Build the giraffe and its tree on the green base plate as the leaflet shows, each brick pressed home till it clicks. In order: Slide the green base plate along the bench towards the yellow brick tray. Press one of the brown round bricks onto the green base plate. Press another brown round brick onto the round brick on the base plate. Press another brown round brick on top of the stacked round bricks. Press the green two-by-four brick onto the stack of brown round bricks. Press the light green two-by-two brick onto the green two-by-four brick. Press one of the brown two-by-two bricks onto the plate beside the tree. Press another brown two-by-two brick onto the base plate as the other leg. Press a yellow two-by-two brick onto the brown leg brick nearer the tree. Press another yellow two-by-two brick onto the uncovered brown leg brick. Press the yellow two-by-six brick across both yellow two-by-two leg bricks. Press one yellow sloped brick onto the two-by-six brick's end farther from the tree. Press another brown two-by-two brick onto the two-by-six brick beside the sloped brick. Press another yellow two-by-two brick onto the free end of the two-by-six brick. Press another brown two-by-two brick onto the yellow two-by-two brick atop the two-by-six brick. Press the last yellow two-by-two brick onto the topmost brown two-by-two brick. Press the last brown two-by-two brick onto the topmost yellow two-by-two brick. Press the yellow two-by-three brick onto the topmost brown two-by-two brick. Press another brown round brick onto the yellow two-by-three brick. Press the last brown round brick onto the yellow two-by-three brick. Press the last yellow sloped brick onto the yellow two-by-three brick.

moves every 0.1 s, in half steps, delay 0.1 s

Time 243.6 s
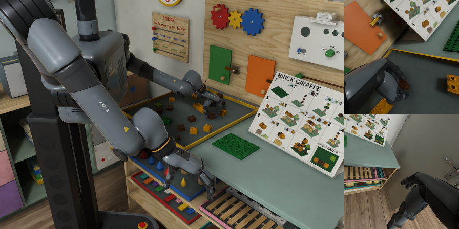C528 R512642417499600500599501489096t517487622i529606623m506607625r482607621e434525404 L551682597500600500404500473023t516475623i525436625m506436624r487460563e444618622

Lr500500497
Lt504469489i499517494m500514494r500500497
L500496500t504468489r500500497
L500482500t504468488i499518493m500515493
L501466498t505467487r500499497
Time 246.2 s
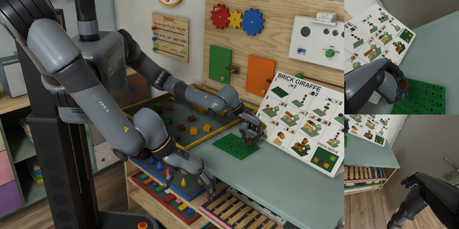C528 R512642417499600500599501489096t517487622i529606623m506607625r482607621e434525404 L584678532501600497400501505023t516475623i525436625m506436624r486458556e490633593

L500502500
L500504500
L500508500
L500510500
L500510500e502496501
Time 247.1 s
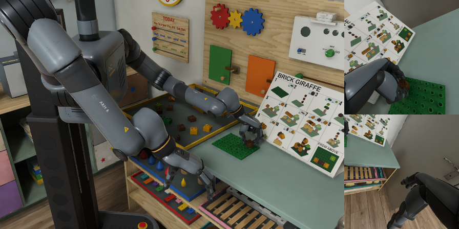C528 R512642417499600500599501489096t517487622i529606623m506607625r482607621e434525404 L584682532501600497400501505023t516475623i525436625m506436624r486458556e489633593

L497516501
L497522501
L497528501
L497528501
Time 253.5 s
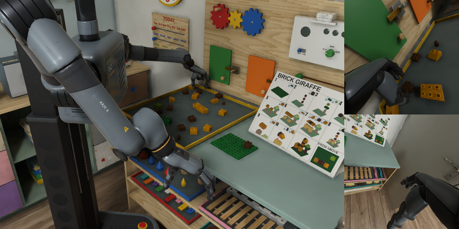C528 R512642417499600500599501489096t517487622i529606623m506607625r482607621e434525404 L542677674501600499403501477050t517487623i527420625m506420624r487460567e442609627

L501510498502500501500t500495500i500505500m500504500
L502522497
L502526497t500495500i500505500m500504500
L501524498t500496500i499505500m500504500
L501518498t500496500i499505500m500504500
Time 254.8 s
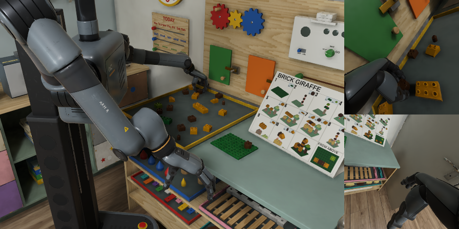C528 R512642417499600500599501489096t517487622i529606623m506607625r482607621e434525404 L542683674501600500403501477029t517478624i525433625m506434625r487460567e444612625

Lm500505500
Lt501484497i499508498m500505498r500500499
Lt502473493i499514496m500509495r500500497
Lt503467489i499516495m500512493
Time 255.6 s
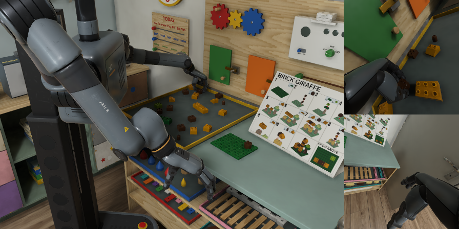C528 R512642417499600500599501489096t517487622i529606623m506607625r482607621e434525404 L542682674501600500403501477023t516475623i525435625m506436624r487460562e444612626

L505450482
L513442458r500500497
L526452424500502500500
L538464394t505467487i498519493m500516492r500499498
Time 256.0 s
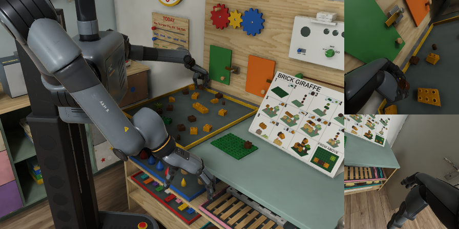C528 R512642417499600500599501489096t517487622i529606623m506607625r482607621e434525404 L544672668501600501403501477023t516475623i525435625m506436624r487460559e439608627

L542478377500504500500t505463485i498521492m500518491
L542486372t506459482i498522491m500520490r500499499e507508497
L542488370i498523491r500499499
L539488370r500499499
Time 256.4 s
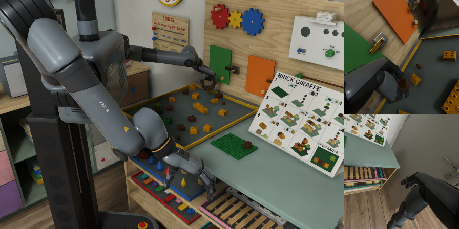C528 R512642417499600500599501489096t517487622i529606623m506607625r482607621e434525404 L553667642501600501402501479023t516475623i525435625m506436624r487459557e441610626

L537490369r500499499
L536492368500498500500
L533490369
L533490369497498501500
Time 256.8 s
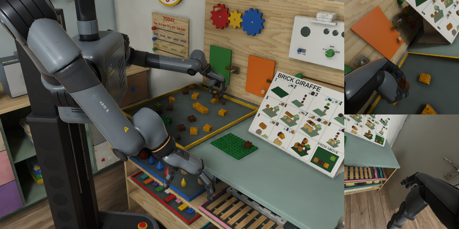C528 R512642417499600500599501489096t517487622i529606623m506607625r482607621e434525404 L561665613501600501402501478023t516475623i525435625m506436624r486458556e449617623

L533492369497496501500
L533492369500496500500
L533494369500496500500
L534494367
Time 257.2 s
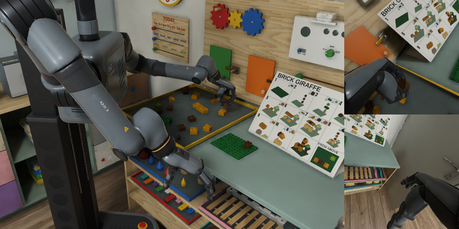C528 R512642417499600500599501489096t517487622i529606623m506607625r482607621e434525404 L568663585501600501403501476023t516475623i525435625m506436624r486458556e464626616

L536498368498496499500
L536500371500496500500e585528431
L538506372500496500500e584522426
L540510376500496500500e577518419
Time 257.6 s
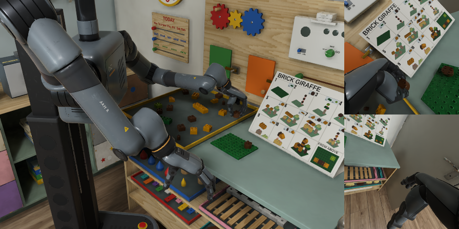C528 R512642417499600500599501489096t517487622i529606623m506607625r482607621e434525404 L576663557501600501404501473023t516475623i525435625m506436624r486458556e482632601

L538520391e564514420
L533526412500498500500e547508431
L522536440
L513542465498498499500
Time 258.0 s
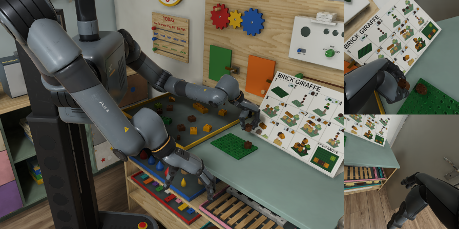C528 R512642417499600500599501489096t517487622i529606623m506607625r482607621e434525404 L584668535500600502404501470023t516475623i525435625m506436624r486458556e493634586

L506538487
L501526498t506466487i498520493m500517493r500499500
L499512502t505471490i499517494m500514494
hold
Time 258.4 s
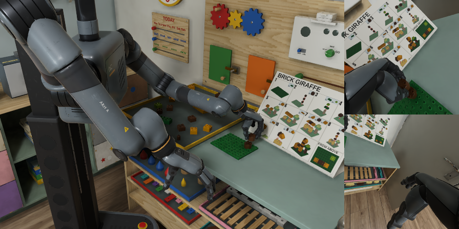C528 R512642417499600500599501489096t517487622i529606623m506607625r482607621e434525404 L585675532501600501405501470023t517475623i525435625m506437624r486457556e493636584

L500500500
hold
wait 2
L491502499497506498500
L484504499493512496500
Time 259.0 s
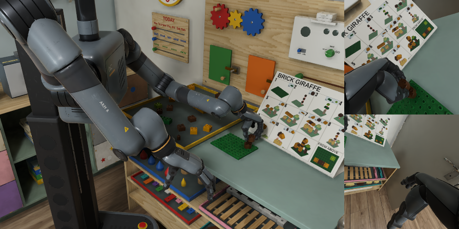C528 R512642417499600500599501489096t517487622i529606623m506607625r482607621e434525404 L585675532501600501405501470023t517475623i525435625m506437624r486457556e492636585

L486504500493510496500
L491502499495506497500
L496502499
hold
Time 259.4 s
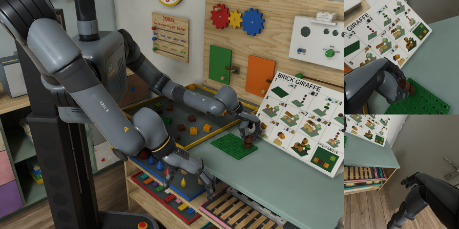C528 R512642417499600500599501489096t517487622i529606623m506607625r482607621e434525404 L582676532504600497403503476023t517475623i525435625m506437624r486457556e488637588

hold
hold
hold
L500502500
L498504499
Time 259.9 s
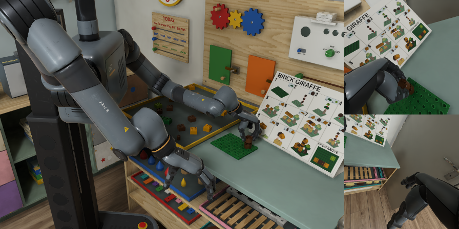C528 R512642417499600500599501489096t517487622i529606623m506607625r482607621e434525404 L582676532504600497403503476023t517475623i525435625m506437624r486457556e488637588

L498508499
L500510500
L500512500
L498516499
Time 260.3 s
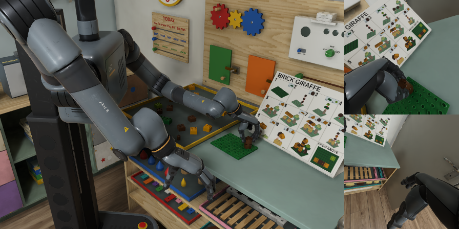C528 R512642417499600500599501489096t517487622i529606623m506607625r482607621e434525404 L582677532504600497403503476023t517475623i525435625m506437624r486457556e488637587

L497520501t503469489i499518494m500515494
L497526501t503465486i498520492m500516492
L497530501t504462484i498522491m500518491
L494534501t505460483i498523491m500519491
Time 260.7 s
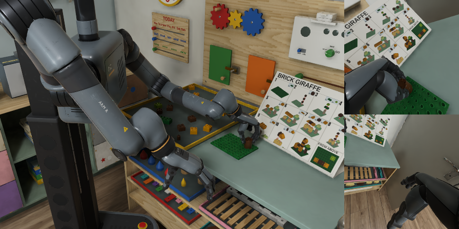C528 R512642417500600500599500489096t517487622i529606623m506607625r482607621e434525404 L582679532505600496403504476023t517475623i525436625m506437624r486457556e488638587

L494534501t505459482i498522491
hold
L497526501
L497520501
L497512501
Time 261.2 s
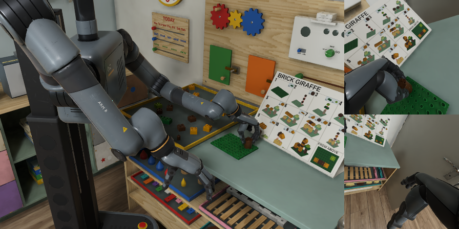C528 R512642417500600500599500489096t517487622i529606623m506607625r482607621e434525404 L582679532505600497403504476022t517475623i525435625m506437624r486457556e487638587

L499506502
hold
hold
L497504501t503469489i499517495m500515494e504494505
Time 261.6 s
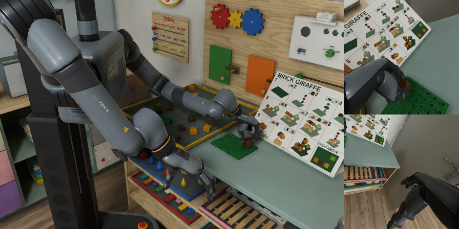C528 R512642417499600500599501489096t517487622i529606623m506607625r482607621e434525404 L582678532504600497403503476022t517475623i525435625m506437624r486457556e488638587

L497500501t501489497i500506498m500505498
L500500500t500501500i500499500m500499500
L500500500t500501500i500499500m500499500
Lt500501500i500498500m500498500
